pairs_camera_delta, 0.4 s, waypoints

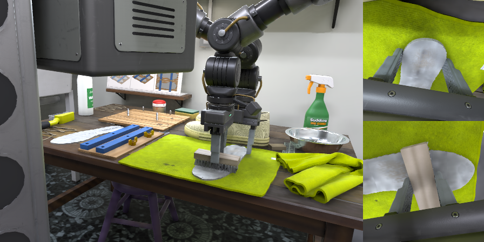R 91 86 729, -4 97 23, -37 20 -91, 36. L 161 79 855, -11 99 8, 90 14 -41, 67. Base. Camera 291, 4 -97 -24

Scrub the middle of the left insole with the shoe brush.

R: position x=+41 y=+6 z=-7 rotation rx=+0.5 ry=-2.9 rz=-0.3 grip=-36 | L: position x=+1 y=-1 z=-1 rotation rx=-0.4 ry=-0.5 rz=+0.3 grip=-10 | base forward=+0 left=+0 turn_left=+0.0
